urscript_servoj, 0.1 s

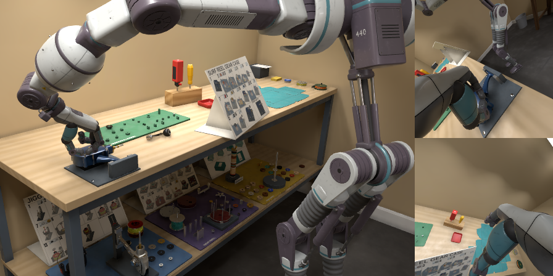R joints 119 21 -63 112 70 -114 81, 597 68 567, 0 0 -100, 100 0 0, 119, tips 21 -14 152, 30 130 154, 6 130 155. L joints 76 102 -99 71 149 -76 -144, 259 829 68, 12 -1 -99, -7 100 -1, 0, tips 24 -45 133, 27 -68 135, 9 -55 80. Torso joints 500. Base. Camera -923 989 584, 83 -42 -37, -44 -90 3
servoj([2.0812, 0.3624, -1.0916, 1.9564, 1.2217, -1.9883, 1.4088]) # right
rq_move(0) # right
set_thumb([0.021, -0.014, 0.152]) # right
set_index([0.030, 0.130, 0.154]) # right
set_middle([0.006, 0.130, 0.155]) # right
servoj([1.3242, 1.7875, -1.7308, 1.2350, 2.6061, -1.3312, -2.5116]) # left
rq_move(255) # left
set_thumb([0.024, -0.045, 0.133]) # left
set_index([0.027, -0.068, 0.135]) # left
set_middle([0.009, -0.055, 0.080]) # left
set_torso([0.500])
set_base([0.000, 0.000, 0.0000])

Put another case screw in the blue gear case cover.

servoj([1.3230, 1.7815, -1.7379, 1.2298, 2.6114, -1.3269, -2.5177]) # left
set_thumb([0.023, -0.048, 0.131]) # left
set_index([0.028, -0.066, 0.134]) # left
set_middle([0.009, -0.055, 0.079]) # left
set_base([0.000, 0.000, -0.0002])
